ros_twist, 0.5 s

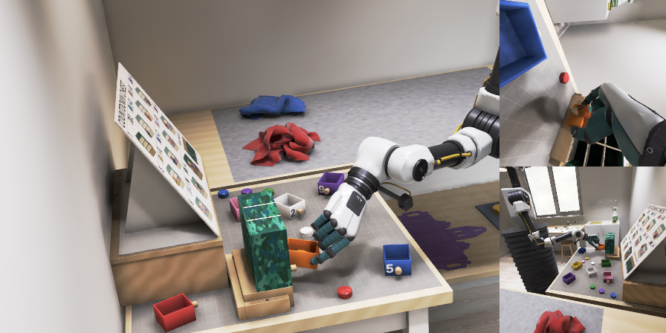R 541 -324 65, 53 -54 -66, 72 70 0, 29, tips 16 16 124, 15 75 125, 6 45 63, -10 43 56, -22 41 51. Base. Camera 1385 524 772, -59 -71 -40, -73 67 -11

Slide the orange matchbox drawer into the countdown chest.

twist: {linear: {x: 0.009, y: -0.001, z: -0.008}, angular: {x: 0.01, y: 0.01, z: 0.01}}
gripper: {position: 0.013}
thumb: {thumb_x: 0.000, thumb_y: 0.000, thumb_z: 0.000}
index: {index_x: 0.000, index_y: 0.000, index_z: 0.000}
middle: {middle_x: 0.000, middle_y: 0.000, middle_z: 0.000}
ring: {ring_x: 0.000, ring_y: 0.000, ring_z: 0.000}
little: {little_x: 0.000, little_y: 0.000, little_z: 0.000}
cmd_vel: {linear: {x: 0.000, y: 0.000}, angular: {z: 0.000}}
